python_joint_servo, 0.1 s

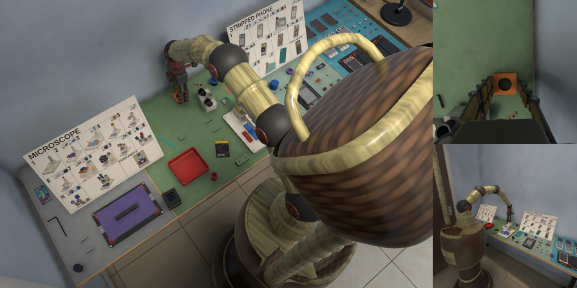R joints 13 53 22 59 0 47 -89, 753 -169 829, 0 0 -100, 97 -25 0, 55. Torso joints 277. Base. Camera 42 404 2092, 29 -35 -89, -73 -68 3
arm.servo_j([0.232, 0.918, 0.382, 1.022, 0.005, 0.812, -1.549])
arm.gripper.move(0.055)
torso.move(0.277)
base.move(0.000, 0.000, 0.000)

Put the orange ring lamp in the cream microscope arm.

arm.servo_j([0.235, 0.841, 0.389, 1.075, 0.006, 0.827, -1.553])
arm.gripper.move(0.046)
